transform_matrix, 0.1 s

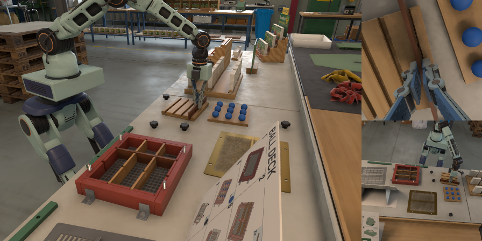R 558 278 45, 0 0 -100, 99 11 0, 5. Base. Camera 1030 -649 500, -46 76 -46, 85 52 0
matrix: -0.107 0.994 -0.003 0.558 0.994 0.107 0.002 0.278 0.003 -0.003 -1.000 0.045; gripper: 0.005
base: 0.000 0.000 0.000

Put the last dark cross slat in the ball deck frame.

matrix: -0.107 0.994 -0.002 0.558 0.994 0.107 0.002 0.278 0.003 -0.002 -1.000 0.051; gripper: 0.000
